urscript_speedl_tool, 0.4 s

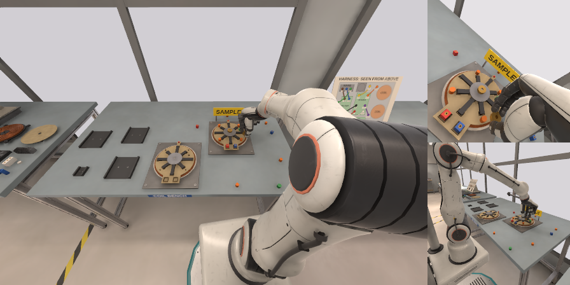R 176 537 581, 0 100 0, -15 0 99, 18, tips 21 47 176, 33 86 177, 8 87 178, -14 61 79, -31 59 72. Base. Head -8 47. Camera 631, 0 73 68, 100 0 0

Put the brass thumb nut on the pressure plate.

speedl(in_tool([-0.002, 0.000, 0.000, 0.00, 0.01, 0.00]), a=5)
rq_move(249)
set_thumb([0.000, 0.000, 0.000])
set_index([0.000, 0.000, 0.000])
set_middle([0.000, 0.000, 0.000])
set_ring([0.000, 0.000, 0.000])
set_little([0.000, 0.000, 0.000])
set_base([-0.014, -0.113, 0.292])
set_head([0.00, 0.00])
